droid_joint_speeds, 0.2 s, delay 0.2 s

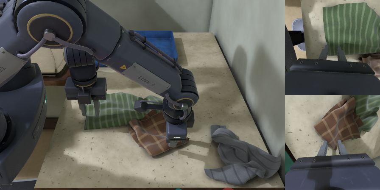R joints 2 49 1 87 -2 42 6, 546 -138 44, 5 34 -94, 11 93 34, 34. L joints -27 51 16 116 -51 48 -11, 319 2 40, 1 16 -99, 99 -12 0, 30. Torso joints 490. Base. Camera 398 -712 611, 9 80 -59, 99 -11 0

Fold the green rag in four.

[0.00, -0.09, 0.00, 0.00, 0.00, 0.09, 0.00, 0.69, 0.00, -0.10, 0.07, -0.02, 0.11, 0.12, -0.07, 0.73, 0.000, 0.000, 0.000, 0.00]
